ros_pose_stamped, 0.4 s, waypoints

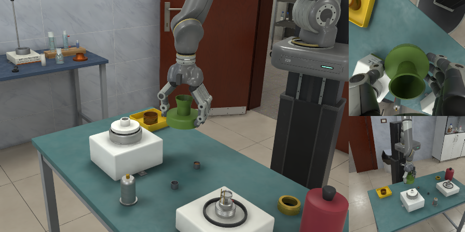R 416 -268 144, 1 0 -100, -26 97 0, 106, tips 0 -65 176, 30 56 178, 0 64 178, -30 56 178. Camera 1353 362 627, -75 -53 -40, -59 81 2
pose: {position: {x: 0.4156, y: -0.2682, z: 0.1444}, orientation: {x: -0.132, y: 0.991, z: -0.002, w: 0.002}}
gripper: {position: 0.1056}
thumb: {thumb_x: 0.0000, thumb_y: -0.0652, thumb_z: 0.1757}
index: {index_x: 0.0303, index_y: 0.0565, index_z: 0.1779}
middle: {middle_x: 0.0000, middle_y: 0.0636, middle_z: 0.1779}
ring: {ring_x: -0.0303, ring_y: 0.0563, ring_z: 0.1782}

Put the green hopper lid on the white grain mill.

pose: {position: {x: 0.4992, y: -0.3226, z: 0.2093}, orientation: {x: -0.204, y: 0.979, z: -0.001, w: 0.002}}
gripper: {position: 0.0906}
thumb: {thumb_x: 0.0000, thumb_y: -0.0333, thumb_z: 0.1733}
index: {index_x: 0.0303, index_y: 0.0399, index_z: 0.1769}
middle: {middle_x: 0.0000, middle_y: 0.0401, middle_z: 0.1770}
ring: {ring_x: -0.0303, ring_y: 0.0391, ring_z: 0.1772}
